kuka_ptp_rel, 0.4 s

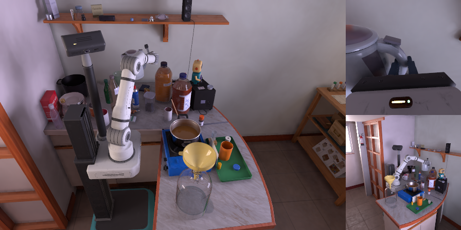R joints -69 28 85 89 39 59, 193 738 1269, -33 89 -32, 87 42 27, 21. Torso joints 553. Base. Camera 275 -935 2037, 8 77 -63, 100 -7 4

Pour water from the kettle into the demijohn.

PTP_REL {A1 -5.50, A2 7.95, A3 -3.92, A4 6.67, A5 -2.40, A6 -6.86}
GRIP(0.0)
